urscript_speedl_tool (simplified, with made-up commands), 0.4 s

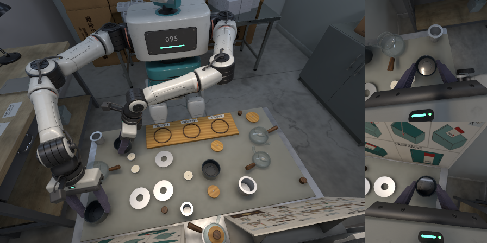R -317 607 106, 5 94 -34, -99 0 -16, 68. L -283 605 360, -46 88 -7, -16 0 99, 68. Base. Camera 648, -4 79 61, 100 4 0

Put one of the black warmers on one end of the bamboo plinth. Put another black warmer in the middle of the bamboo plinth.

right: speedl(in_tool([0.011, -0.040, -0.148, 0.08, -0.02, -0.23]), a=5)
right: rq_move(130)
left: speedl(in_tool([-0.030, 0.003, -0.120, 0.12, 0.00, -0.22]), a=5)
left: rq_move(129)
set_base([0.000, 0.000, 0.000])
